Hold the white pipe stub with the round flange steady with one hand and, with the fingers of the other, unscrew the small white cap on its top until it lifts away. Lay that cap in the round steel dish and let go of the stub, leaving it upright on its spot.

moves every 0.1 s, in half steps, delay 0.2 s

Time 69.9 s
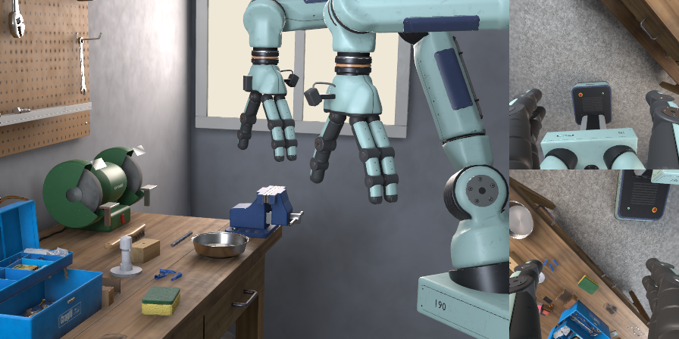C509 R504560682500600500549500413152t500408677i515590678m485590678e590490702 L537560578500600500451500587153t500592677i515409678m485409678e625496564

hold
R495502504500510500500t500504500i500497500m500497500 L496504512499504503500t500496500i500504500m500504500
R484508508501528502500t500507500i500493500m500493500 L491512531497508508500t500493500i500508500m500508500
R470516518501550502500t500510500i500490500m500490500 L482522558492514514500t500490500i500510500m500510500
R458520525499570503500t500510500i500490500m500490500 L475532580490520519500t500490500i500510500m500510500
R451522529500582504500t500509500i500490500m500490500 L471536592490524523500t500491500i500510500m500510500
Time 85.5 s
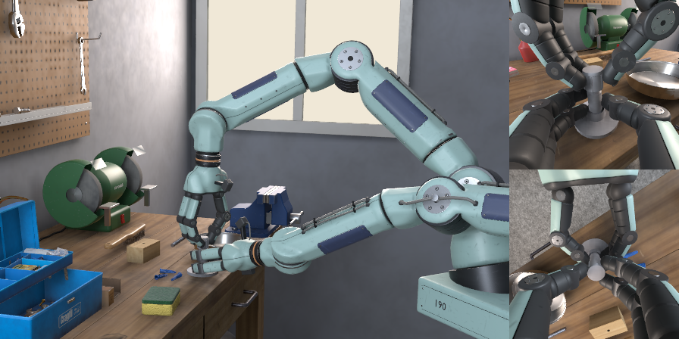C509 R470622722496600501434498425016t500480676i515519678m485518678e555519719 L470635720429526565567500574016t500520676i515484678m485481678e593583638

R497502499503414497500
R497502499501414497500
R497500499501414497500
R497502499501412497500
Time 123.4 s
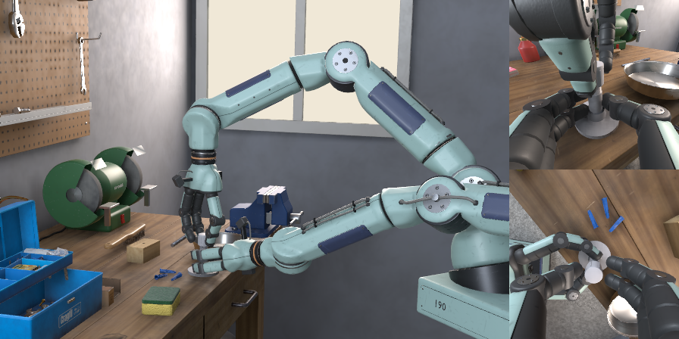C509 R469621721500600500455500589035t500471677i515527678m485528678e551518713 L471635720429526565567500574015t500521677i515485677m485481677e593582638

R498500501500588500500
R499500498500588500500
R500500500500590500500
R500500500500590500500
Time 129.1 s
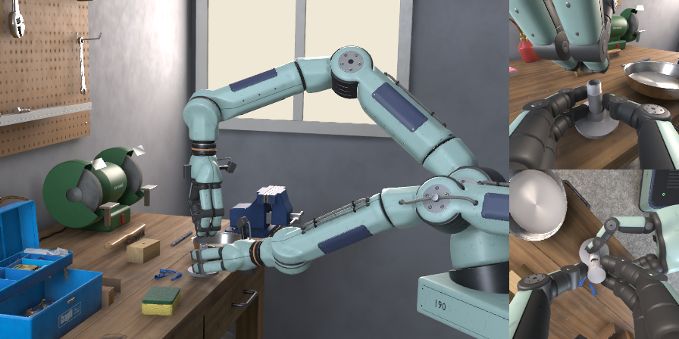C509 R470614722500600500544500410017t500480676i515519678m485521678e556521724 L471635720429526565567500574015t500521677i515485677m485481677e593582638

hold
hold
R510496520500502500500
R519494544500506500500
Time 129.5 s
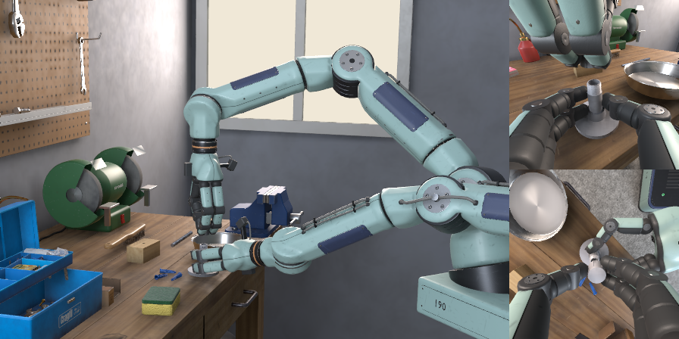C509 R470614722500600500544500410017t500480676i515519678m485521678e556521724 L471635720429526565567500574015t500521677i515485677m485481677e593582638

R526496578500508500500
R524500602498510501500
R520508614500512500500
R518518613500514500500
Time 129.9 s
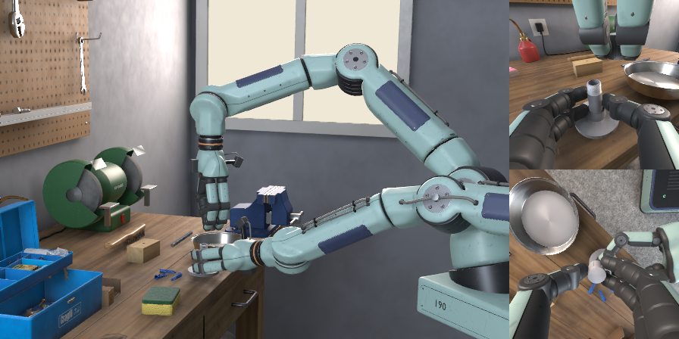C509 R474614736500600500539500408017t500480676i515519678m485521678e560521728 L471635720429526565567500574015t500521677i515485677m485481677e593582638

R515528601500512500500
R512538587500510500500
R508540561500508500500
R504536539502506499500
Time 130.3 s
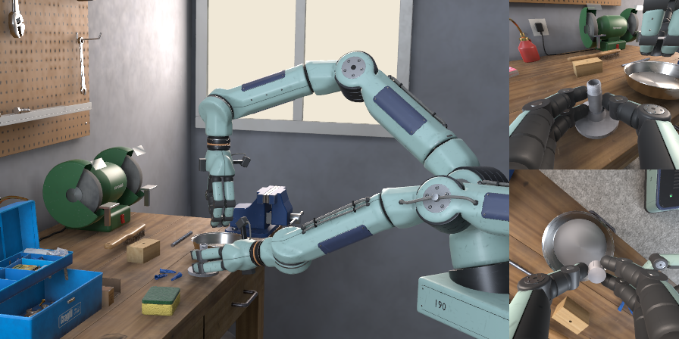C509 R477619758500600499531499405017t500480676i515519678m485521678e560527734 L471635720429526565567500574015t500521677i515485677m485481677e593582638

R503522518
hold
hold
hold
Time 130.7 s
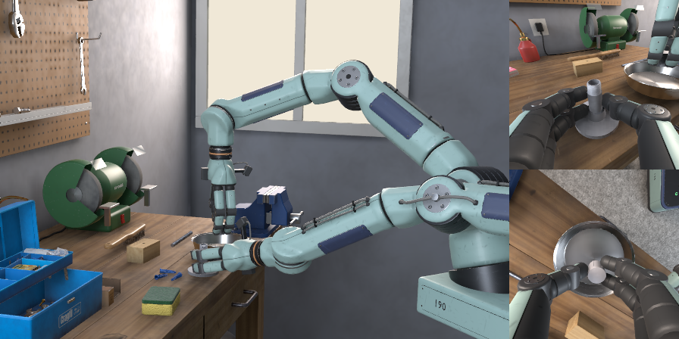C509 R478624763500600500528500404017t500480676i515519678m485521678e559530737 L470635720429526565567500574015t500521677i515485677m485481677e593582638

hold
R500510500
R500524500
R500534500
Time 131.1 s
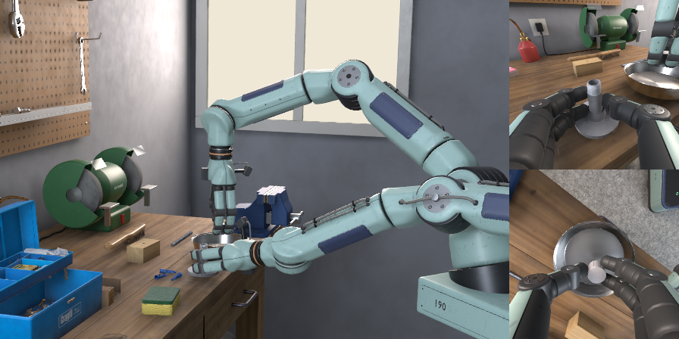C509 R478625763500600500528500404017t500480676i515519678m485521678e559530737 L471635720429526565567500574015t500521677i515485677m485481677e593582638

R500534500
R502530499e501514513
R502524499
R500518500
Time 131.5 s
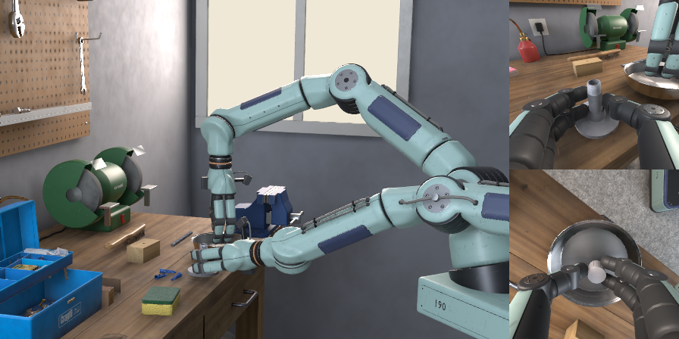C509 R478632763500600500528500404017t500480676i515519678m485521678e558533738 L471635720429526565567500574015t500521677i515485677m485481677e593582638

R499514498t500504499i500497499m500497499
R499508498t500501500i500499500m500499500
R500504500t500499500i500501500m500501500
hold
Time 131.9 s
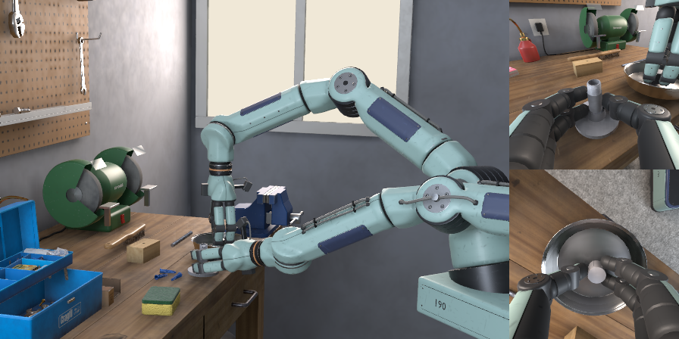C509 R478635763500600500528500404018t500480676i515519678m485521678e558535739 L471635720429526565567500574015t500521677i515485677m485481677e593582638

Rt500499500i500501500m500501500
Ri500502500m500502500
Rt500497500i500504500m500504500
Rt500492500i500509500m500508500
Rt500489500i500510500m500509500
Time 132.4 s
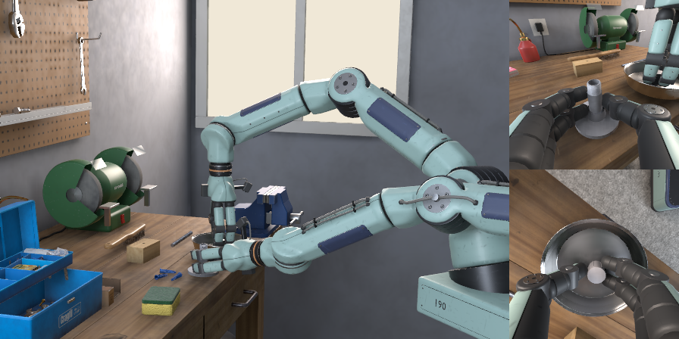C509 R478635763500600500528500404021t500478676i515521678m485523678e558535739 L471635720429526565567500574015t500521677i515485677m485481677e593582638

R500498500t500497500i500502500m500501500 Lt500481492i500512495m500515494
R500490500501500502500t500498500i500502500m500501500 Lt500496499i500503499m500504499
R501480497t500497500i500503500m500503500 Lt500501500i500499500m500500501
R501468497500500504500m500504500 Lm500499500
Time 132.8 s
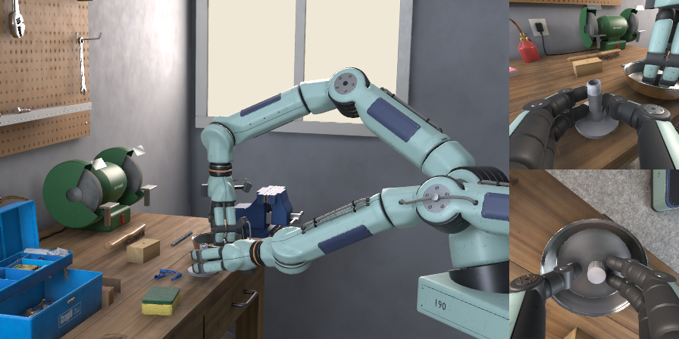C509 R478635763500600500528500404036t500470676i515528678m485530678e558534739 L471635720429526565567500574016t500521677i515484677m485481677e593582638

R501458497500500504500m500502500 Lt500500499i500499500
R500448496500500506500i500502500 Lt500500499m500499499
R499444487502500506500t500499500 Lt500503499i500497499m500497499
R498440477503500507500 Lt500507500i500489500m500491500
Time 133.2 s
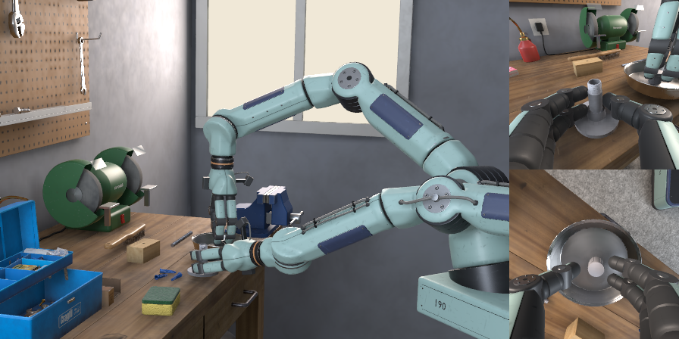C509 R478628763497600500528501404042t500467676i515531678m485532678e561529738 L470635720429526565567499574020t500523677i515482678m485479677e593582638

R493442464501500508500 L503498497t500511500i500487500m500488501
R492452452501500508500 L511494489t500510500i500486501m500488501
R489462442501500508500 L523490481
R489472438500500506500 L534484470m500497500
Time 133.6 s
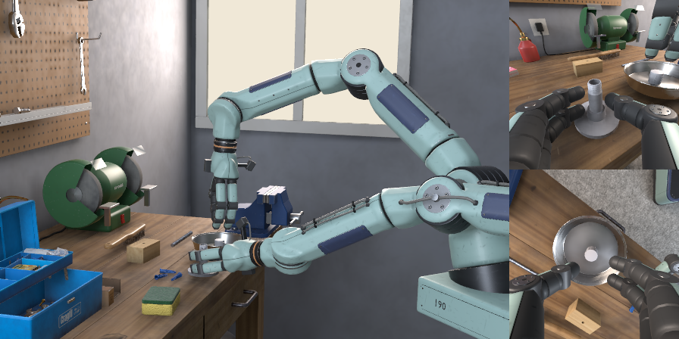C509 R477616757491600502528504404043t500466677i515532678m485532678e566520733 L471635720429526565567500574038t500532677i515472678m485470677e594580639

R488478436500500506500 L543478462
R488484434503500507500 L550470457
R488488430503500507500 L553466454e533412509
R488492430501500508500 L554462451e534418506
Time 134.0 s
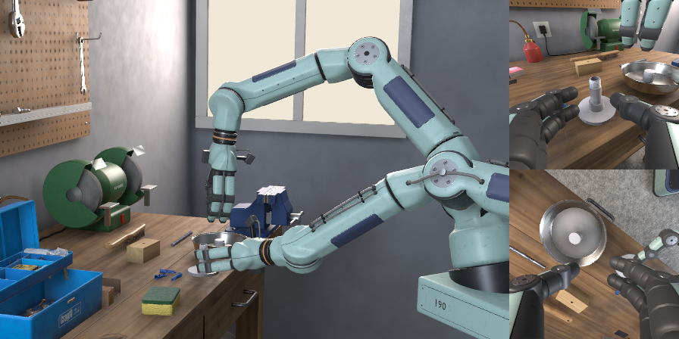C509 R474611745486599503528506404044t500466677i515532678m485532678e567514728 L478631713429525565567499574048t500536676i515466678m485465677e599563642

R487496432501500508500 L554462450
R488500436501500508500 L552460452
R491504442501500508500 L551462455e528430489
R492508456 L541468463e525446493
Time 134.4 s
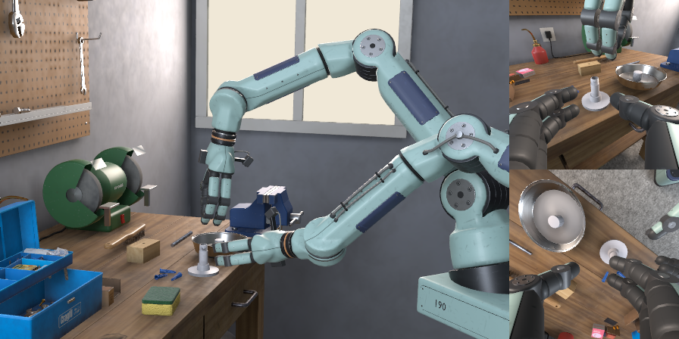C509 R471609730481598504527510404044t500466677i515532678m485532678e568511723 L489623703428526565567500574048t500536676i515466678m485465677e606546641

R494510472500500504500 L529478474
R497508486 L512488487m500500501
hold
L500498500
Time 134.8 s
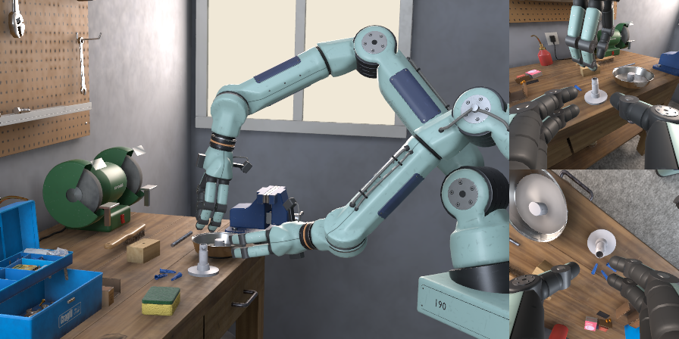C509 R469611722477597505526511404044t500466677i515532678m485532678e568510722 L497618696429526565567500574048t500536676i515466678m485465677e610537640

hold
hold
R501508502
R501520502
R501534502e490516512
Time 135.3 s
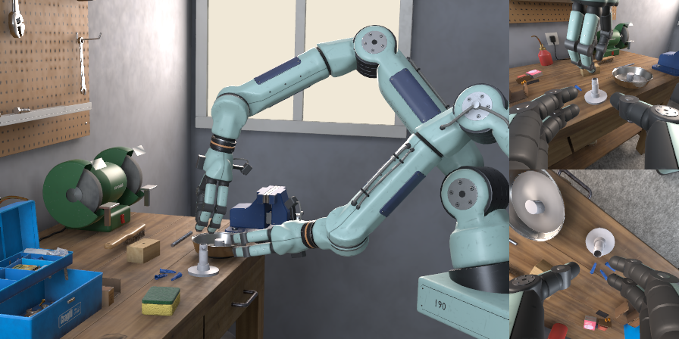C509 R469611722477597505526511404044t500466677i515532678m485532678e568510722 L497617696429526565567499574048t500536676i515466678m485465678e610537640

R501542502502500499500e488520513
R501546502t500501500i500499500m500499500
R501546502t500505499i500496499m500496499
R502542499t500503500i500496500m500497500
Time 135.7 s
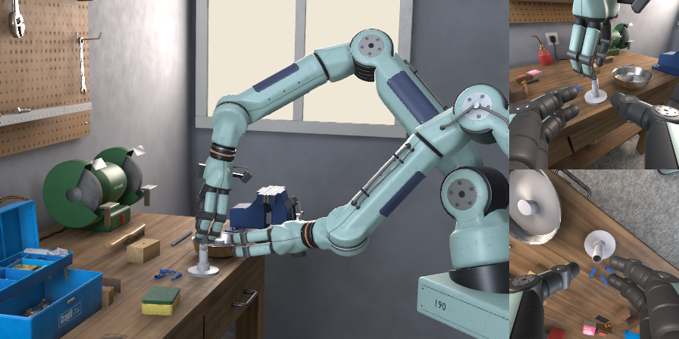C509 R470619723477597505526511404043t500466677i515532678m485532678e565513724 L497617696429526565567499574048t500536676i515466678m485465678e610537640

R502536499i500498500m500499500
R500526500t500504499i500496499m500497499
R500520500t500502500i500498500m500498500
R500512500t500504500i500496500m500496500
